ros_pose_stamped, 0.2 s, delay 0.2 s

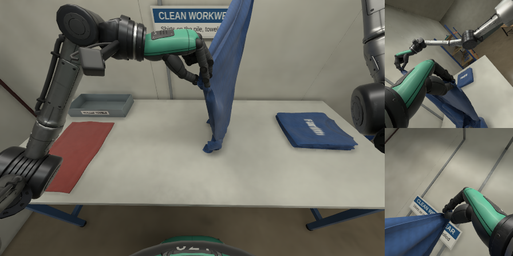R 701 -185 1461, 66 48 -58, 47 34 81, 0, tips 12 36 125, 23 44 124, 7 51 127, -10 43 56, -22 42 51. L 392 -27 1267, 17 -55 -82, -8 82 -57, 0, tips 14 -40 124, 24 -49 125, 7 -49 126, -10 -43 56, -22 -42 51. Base. Head 0 43. Camera 98 0 1409, 71 0 -71, 0 -100 0
right_pose: {position: {x: 0.7010, y: -0.1845, z: 1.4609}, orientation: {x: 0.402, y: 0.793, z: 0.408, w: 0.210}}
right_gripper: {position: 0.0000}
right_thumb: {thumb_x: 0.0120, thumb_y: 0.0361, thumb_z: 0.1252}
right_index: {index_x: 0.0230, index_y: 0.0443, index_z: 0.1236}
right_middle: {middle_x: 0.0072, middle_y: 0.0511, middle_z: 0.1273}
right_ring: {ring_x: -0.0099, ring_y: 0.0431, ring_z: 0.0559}
right_little: {little_x: -0.0216, little_y: 0.0417, little_z: 0.0508}
left_pose: {position: {x: 0.3916, y: -0.0274, z: 1.2667}, orientation: {x: -0.062, y: 0.951, z: -0.293, w: 0.072}}
left_gripper: {position: 0.0000}
left_thumb: {thumb_x: 0.0140, thumb_y: -0.0401, thumb_z: 0.1244}
left_index: {index_x: 0.0245, index_y: -0.0489, index_z: 0.1252}
left_middle: {middle_x: 0.0066, middle_y: -0.0490, middle_z: 0.1263}
left_ring: {ring_x: -0.0097, ring_y: -0.0427, ring_z: 0.0560}
left_little: {little_x: -0.0217, little_y: -0.0416, little_z: 0.0511}
base: {forward: 0.0000, left: 0.0000, turn_left: 0.000}
head: {pan: -0.001, tilt: 0.750}

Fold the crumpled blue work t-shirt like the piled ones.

right_pose: {position: {x: 0.7140, y: -0.1760, z: 1.4811}, orientation: {x: 0.408, y: 0.781, z: 0.417, w: 0.222}}
right_thumb: {thumb_x: 0.0216, thumb_y: 0.0830, thumb_z: 0.0978}
right_index: {index_x: 0.0155, index_y: 0.0264, index_z: 0.1127}
right_middle: {middle_x: 0.0026, middle_y: 0.0256, middle_z: 0.1106}
right_ring: {ring_x: -0.0100, ring_y: 0.0434, ring_z: 0.0557}
right_little: {little_x: -0.0209, little_y: 0.0415, little_z: 0.0511}
left_pose: {position: {x: 0.3905, y: -0.0039, z: 1.3233}, orientation: {x: -0.065, y: 0.940, z: -0.330, w: 0.056}}
left_thumb: {thumb_x: 0.0212, thumb_y: -0.0832, thumb_z: 0.0981}
left_index: {index_x: 0.0165, index_y: -0.0267, index_z: 0.1132}
left_middle: {middle_x: 0.0028, middle_y: -0.0262, middle_z: 0.1106}
left_ring: {ring_x: -0.0098, ring_y: -0.0429, ring_z: 0.0559}
left_little: {little_x: -0.0214, little_y: -0.0414, little_z: 0.0513}
head: {pan: -0.003, tilt: 0.749}
